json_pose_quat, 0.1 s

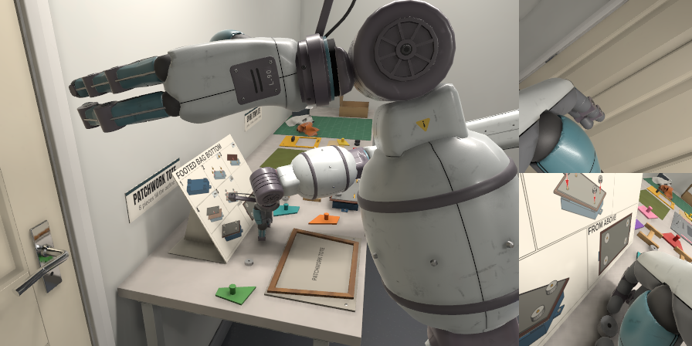R 901 -303 0, 0 0 -100, 18 -98 0, 19, tips 24 30 133, 25 86 135, 9 54 93. L 839 366 588, 89 -45 -9, -43 -88 19, 119, tips 21 14 152, 30 -130 154, 6 -130 154. Base. Camera 608 736 636, 26 -89 -36, -96 -28 -1
{"right": {"position": [0.901, -0.303, 0.000], "rotation": [0.001, 0.996, 0.091, 0.001], "gripper": 0.019, "thumb": [0.024, 0.030, 0.133], "index": [0.025, 0.086, 0.135], "middle": [0.009, 0.054, 0.093]}, "left": {"position": [0.839, 0.366, 0.588], "rotation": [0.221, 0.731, -0.101, 0.638], "gripper": 0.119, "thumb": [0.021, 0.014, 0.152], "index": [0.030, -0.130, 0.154], "middle": [0.006, -0.130, 0.154]}, "base": [0.000, 0.000, 0.000]}

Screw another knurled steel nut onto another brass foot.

{"right": {"position": [0.901, -0.303, -0.002], "rotation": [0.000, 0.996, 0.091, 0.000], "gripper": 0.015, "thumb": [0.024, 0.034, 0.133], "index": [0.025, 0.082, 0.135]}, "left": {"thumb": [0.021, 0.013, 0.152]}}
